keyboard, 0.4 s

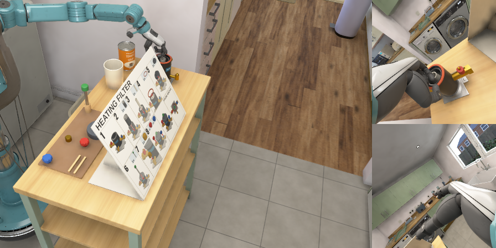R -718 600 714, 96 6 28, 29 -14 -95, 96, tips 15 -12 123, 21 106 124, 4 106 125. L -63 993 1435, -1 100 0, -100 -1 9, 5, tips 18 -33 106, 18 -61 108, 7 -43 73. Base. Camera 1126, 6 70 71, 100 -8 0

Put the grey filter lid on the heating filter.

L> r26 middle 0 0 1
